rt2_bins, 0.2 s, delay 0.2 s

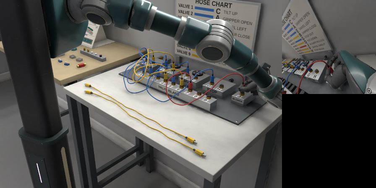R 459 -541 78, 31 85 -43, 95 -31 7, 1, tips 18 35 106, 19 58 107, 6 45 62, -10 44 55, -22 42 51. Base. Camera -656 -643 600, 79 39 -46, 43 -90 -2

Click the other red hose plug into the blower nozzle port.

0 129 128 132 128 128 128 255 128 130 126 128 126 126 128 128 128 128 128 128 128 128 128 128 128 128
